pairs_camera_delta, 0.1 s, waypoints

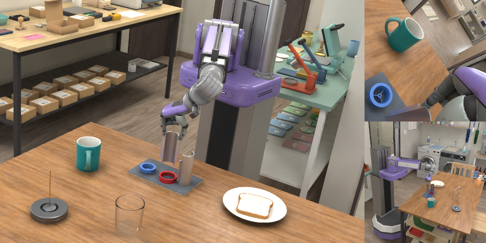R -36 40 1731, -5 82 57, -94 -24 26, 20, tips 15 16 122, 15 71 123, 7 32 73, -8 28 67, -17 30 58. Base. Camera 868, 12 -91 -39

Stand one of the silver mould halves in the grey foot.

position x=-33 y=-30 z=-50 rotation rx=+1.0 ry=-10.2 rz=-4.7 grip=-14 thumb thumb_x=+1 thumb_y=+18 thumb_z=-4 index index_x=+2 index_y=-18 index_z=-3 middle middle_x=+0 middle_y=+0 middle_z=-2 ring ring_x=+0 ring_y=+0 ring_z=-2 little little_x=+0 little_y=+1 little_z=-1 | base forward=+0 left=+0 turn_left=+0.0
